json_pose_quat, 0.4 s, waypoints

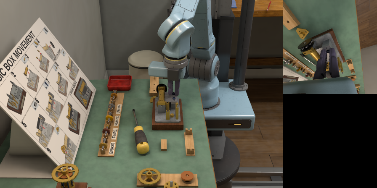R 492 -134 66, 0 0 -100, 20 98 0, 8. Base. Camera 1441 -172 641, -85 -6 -52, -5 100 -4
{"arm": {"position": [0.492, -0.134, 0.066], "rotation": [0.001, 0.101, 0.995, 0.000], "gripper": 0.008}, "base": [0.000, 0.000, 0.000]}

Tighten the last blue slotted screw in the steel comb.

{"arm": {"position": [0.494, -0.135, 0.067], "rotation": [-0.001, 0.493, 0.870, 0.002], "gripper": 0.000}}
